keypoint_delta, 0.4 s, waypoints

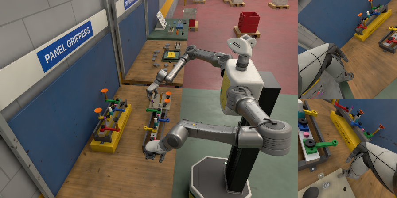R -21 1012 1408, -1 100 0, -91 -1 -42, 16, tips 15 28 134, 16 73 136, 7 47 80, -11 43 71. L -11 800 611, 0 100 0, 93 0 -38, 26, tips 14 -21 134, 16 -80 136, 7 -47 80, -11 -44 71. Base. Camera 1134, -3 58 81, 100 5 0

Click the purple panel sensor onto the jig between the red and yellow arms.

R497508525496500499504500502t500500500i500500500m500500500r500501501 L500500500505500498496500501t500500500i499500500m500500500r500500500 B500500499
